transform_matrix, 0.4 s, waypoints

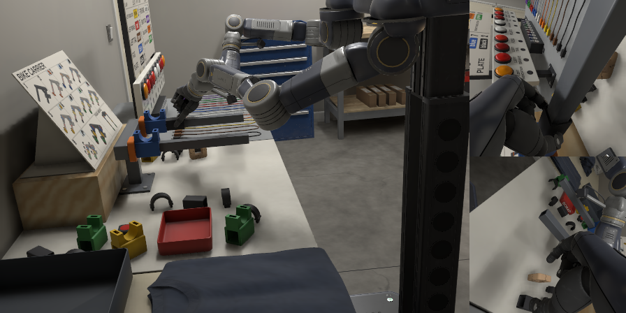R 423 -406 199, 25 0 -97, 0 100 0, 39, tips 15 10 124, 15 84 126, 6 44 74, -10 40 66, -22 39 59. L 597 -246 157, 65 0 -76, 0 100 0, 19, tips 16 -23 124, 15 -68 125, 7 -45 62, -10 -43 56, -22 -41 51. Base. Camera 462 1253 560, -2 -94 -34, -100 5 -8
right matrix: -0.967 0.003 0.254 0.423 0.003 1.000 0.000 -0.406 -0.254 0.000 -0.967 0.199; gripper: 0.039; thumb: 0.015 0.010 0.124; index: 0.015 0.084 0.126; middle: 0.006 0.044 0.074; ring: -0.010 0.040 0.066; little: -0.022 0.039 0.059
left matrix: -0.763 0.004 0.646 0.597 0.002 1.000 -0.004 -0.246 -0.646 -0.002 -0.763 0.157; gripper: 0.019; thumb: 0.016 -0.023 0.124; index: 0.015 -0.068 0.125; middle: 0.007 -0.045 0.062; ring: -0.010 -0.043 0.056; little: -0.022 -0.041 0.051
base: 0.000 0.000 0.000

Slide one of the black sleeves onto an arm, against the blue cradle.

right matrix: -0.967 0.004 0.254 0.422 0.003 1.000 -0.001 -0.406 -0.254 0.000 -0.967 0.199; middle: 0.006 0.044 0.073; little: -0.021 0.039 0.059
left matrix: -0.763 0.002 0.647 0.598 0.001 1.000 -0.002 -0.246 -0.647 -0.001 -0.763 0.157; gripper: 0.031; thumb: 0.016 -0.014 0.124; index: 0.015 -0.079 0.125; middle: 0.007 -0.044 0.067; ring: -0.010 -0.042 0.058; little: -0.022 -0.040 0.055
